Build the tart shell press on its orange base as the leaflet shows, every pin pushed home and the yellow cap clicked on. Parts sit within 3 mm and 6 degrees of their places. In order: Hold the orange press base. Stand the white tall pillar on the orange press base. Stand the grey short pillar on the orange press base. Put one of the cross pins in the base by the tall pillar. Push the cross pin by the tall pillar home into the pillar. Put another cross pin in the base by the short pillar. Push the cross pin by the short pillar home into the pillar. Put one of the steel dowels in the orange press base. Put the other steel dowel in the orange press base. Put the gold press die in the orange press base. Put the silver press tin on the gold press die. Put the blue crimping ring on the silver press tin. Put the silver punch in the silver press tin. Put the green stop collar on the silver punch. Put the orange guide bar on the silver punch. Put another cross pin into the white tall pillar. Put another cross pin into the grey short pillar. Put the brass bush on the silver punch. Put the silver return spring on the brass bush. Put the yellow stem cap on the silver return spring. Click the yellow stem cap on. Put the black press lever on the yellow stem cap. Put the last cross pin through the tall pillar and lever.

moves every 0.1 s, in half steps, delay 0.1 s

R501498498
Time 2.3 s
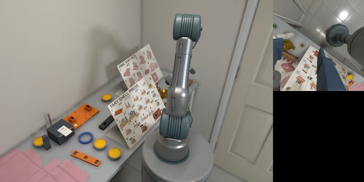C537 R569720547500600500472501404090e556591479

E510503
E535512
E569523
E599533
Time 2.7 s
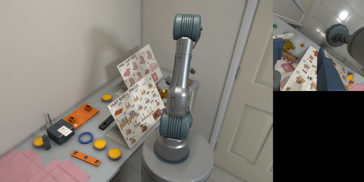C537 R569720547500600500472500404090e556591479

E617538
E616538
E596532
E562520
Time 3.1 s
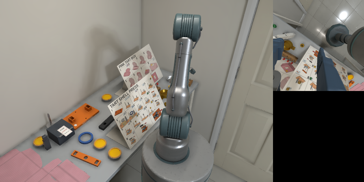C537 R569720547500600500472500404090e556591479

hold
hold
hold
hold
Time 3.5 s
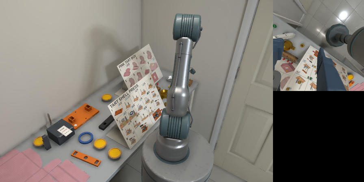C537 R569720547500600500472500404090e556591479

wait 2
R490488501
R476474505500498500500
R458452513500488500500
R444434521502474501500
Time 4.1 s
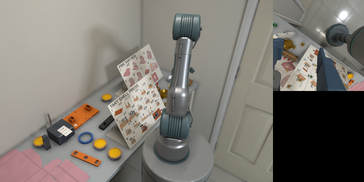C537 R566717548500600500473500404090e553590476

R432420524502464501500
R427414524500458502500
R428410525500452502500
R431406525500450502500
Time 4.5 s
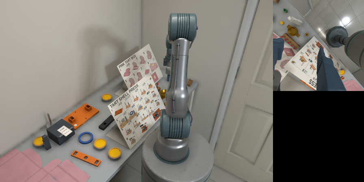C537 R553702552500600501497501400090e549588472

R431404522500450502500
R432404522500450500500
R433404522500450500500
R434406523500450500500
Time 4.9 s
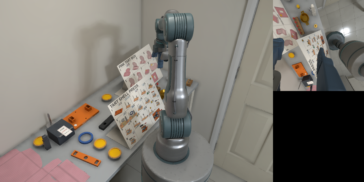C537 R537682558500600501534501406090e545586468

R434406524499450502500
R432406525499452502500
R430408525500454500500
R429412526500460500500
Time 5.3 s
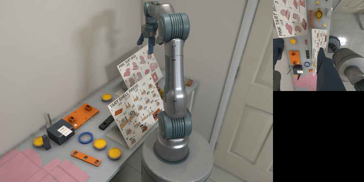C537 R522661563500600500566500425090e541588471

R432418524499474501500
R438430523
R455450517
R473468510500500500500
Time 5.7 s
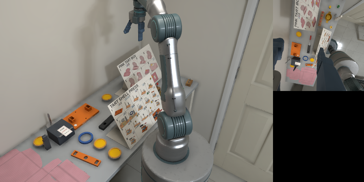C537 R507644569500600500580500440090e535592480

R490484503
hold
hold
hold
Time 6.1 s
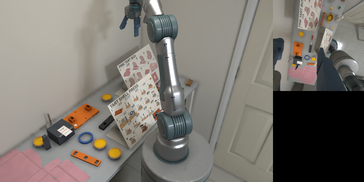C537 R503640571501600500580499440090e532594483

hold
hold
R504496495
hold
hold
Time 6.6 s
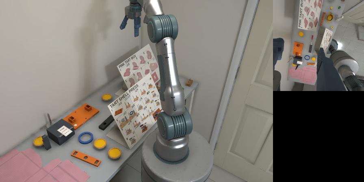C537 R504640571500600500580499440090e533594483

hold
hold
B499497500
B498487500
B496472500
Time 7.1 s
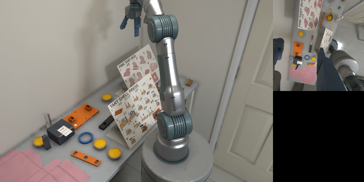C537 R504640571501600500580499440090e533594485

B494459500
B493450500
B492445500
B492443500
